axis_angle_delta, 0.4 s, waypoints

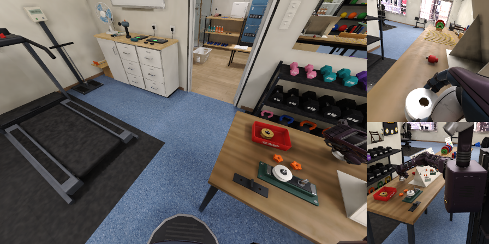R 439 -678 40, 34 -36 -87, -62 -78 8, 47, tips 13 8 104, 20 70 105, 6 66 105, -8 36 47, -18 35 43. Base. Camera 131 1 526, 68 5 -73, 7 -100 0

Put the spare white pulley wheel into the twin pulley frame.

position: 3.3 11.3 4.3; rotation: -0.01 -0.04 1.00 29.0; gripper: 3.2; thumb: 0.1 1.5 -0.2; index: -0.1 -0.8 -0.1; middle: 0.0 -0.9 -0.2; ring: 0.0 0.0 0.0; little: 0.0 0.0 0.0
base: 0.0 0.0 0.0
